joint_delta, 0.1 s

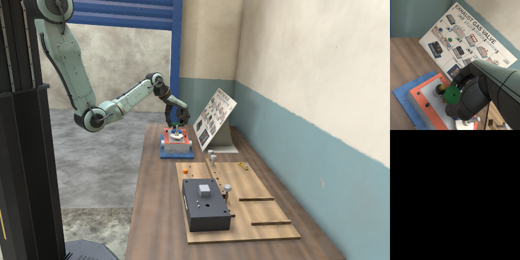R joints -61 10 108 -13 -82 19, 373 475 926, 2 2 -100, 76 65 3, 45, tips 18 23 148, 31 86 150, 9 88 150, -13 52 67. Torso joints 703. Base. Camera 748 -782 1343, -20 92 -32, 97 23 7

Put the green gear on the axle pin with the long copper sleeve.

R500494488499518504485t502513498i499493499m499493498r500500500 B500500500
